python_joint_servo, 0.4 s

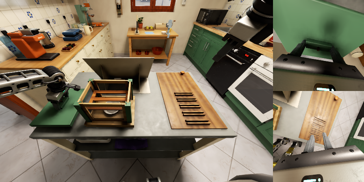R joints 107 71 -73 116 90 -107 13, 408 -333 367, 36 -10 -93, 45 -85 27, 28. L joints 84 53 -104 84 -110 82 -60, 492 399 75, 3 35 -94, -100 9 0, 80. Torso joints 472. Base. Head -5 46. Camera 121 -7 507, 70 -7 -71, -9 -100 0
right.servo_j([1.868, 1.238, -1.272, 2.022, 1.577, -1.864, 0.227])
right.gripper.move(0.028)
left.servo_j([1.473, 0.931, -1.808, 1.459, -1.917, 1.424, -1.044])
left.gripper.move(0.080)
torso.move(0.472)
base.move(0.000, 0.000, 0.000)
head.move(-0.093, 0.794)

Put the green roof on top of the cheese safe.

right.servo_j([1.868, 1.239, -1.272, 2.023, 1.577, -1.863, 0.227])
left.servo_j([1.652, 0.994, -1.728, 1.596, -1.847, 1.638, -1.123])
left.gripper.move(0.070)
head.move(-0.091, 0.794)
